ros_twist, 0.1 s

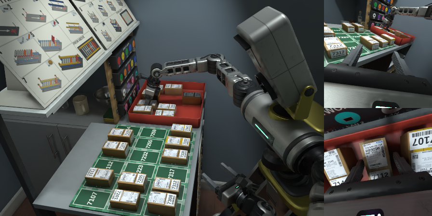R 376 -634 31, 28 -13 -95, -42 -91 0, 74. L 243 -37 79, 33 -94 0, -94 -33 0, 76. Base. Camera 546 568 783, -17 -82 -54, -97 23 -5

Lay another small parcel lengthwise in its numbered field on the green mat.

right_twist: {linear: {x: -0.001, y: -0.001, z: -0.012}, angular: {x: 0.00, y: 0.00, z: 0.00}}
right_gripper: {position: 0.074}
left_twist: {linear: {x: 0.000, y: 0.000, z: 0.000}, angular: {x: 0.00, y: 0.00, z: 0.00}}
left_gripper: {position: 0.076}
cmd_vel: {linear: {x: 0.000, y: 0.000}, angular: {z: 0.00}}
